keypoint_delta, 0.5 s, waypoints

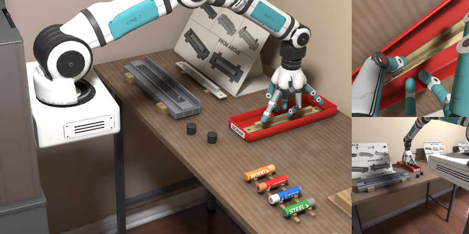R 359 909 1578, 0 100 0, -50 0 87, 30, tips 0 -23 147, 111 -36 131, 13 18 146, -14 19 147, -112 -36 129. Camera 1812, 1 51 86, 100 -2 0

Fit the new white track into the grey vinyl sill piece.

R471447521489501490513501509t500500499i503499497m500500499r500500499l500500500
